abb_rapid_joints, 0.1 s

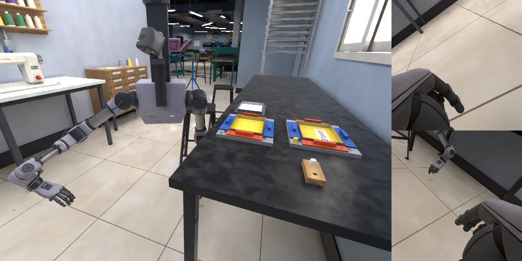R joints 6 55 70 94 -99 -96, 331 -543 384, -14 7 -99, 12 99 6, 96, tips 15 -12 123, 26 105 124, 5 106 125, -16 106 122, -40 102 103. L joints -24 6 80 43 -76 -125, 84 225 98, -5 -1 -100, 32 95 -2, 17, tips 15 -24 124, 22 -68 126, 5 -44 74, -11 -40 66, -27 -37 59. Torso joints 23. Base. Camera 1167 78 1132, -91 11 -40, 11 99 2
T_ROB_R: MoveAbsJ [6.2,55.3,69.7,93.7,-98.7,-96.0], vmax, fine, tool0;
T_ROB_R: g_MoveTo 96.0;
T_ROB_R: Set_thumb [15.0,-12.1,123.1];
T_ROB_R: Set_index [25.9,105.5,124.4];
T_ROB_R: Set_middle [5.0,106.4,125.3];
T_ROB_R: Set_ring [-16.1,106.2,121.7];
T_ROB_R: Set_little [-39.7,102.0,103.2];
T_ROB_L: MoveAbsJ [-24.4,6.1,79.6,42.7,-75.7,-125.0], vmax, fine, tool0;
T_ROB_L: g_MoveTo 16.6;
T_ROB_L: Set_thumb [15.0,-24.4,124.3];
T_ROB_L: Set_index [22.4,-68.3,126.0];
T_ROB_L: Set_middle [5.0,-43.8,74.0];
T_ROB_L: Set_ring [-11.3,-39.9,66.1];
T_ROB_L: Set_little [-27.0,-37.4,59.2];
Set_torso [23.0];
Set_base [0.0,0.0,0.0];

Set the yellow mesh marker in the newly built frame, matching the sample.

T_ROB_R: MoveAbsJ [6.3,55.3,69.6,93.6,-98.8,-96.1], vmax, fine, tool0;
T_ROB_R: Set_thumb [15.0,-12.0,123.1];
T_ROB_R: Set_index [25.9,105.4,124.4];
T_ROB_R: Set_ring [-16.1,106.2,121.8];
T_ROB_L: MoveAbsJ [-21.0,8.7,71.1,46.3,-72.8,-129.6], vmax, fine, tool0;
T_ROB_L: g_MoveTo 16.5;
T_ROB_L: Set_thumb [15.1,-25.2,124.4];
T_ROB_L: Set_index [22.4,-67.9,126.0];
T_ROB_L: Set_middle [5.0,-43.8,74.1];
T_ROB_L: Set_ring [-11.5,-39.8,66.2];
T_ROB_L: Set_little [-27.3,-37.3,59.1];
Set_base [0.0,-0.1,0.0];
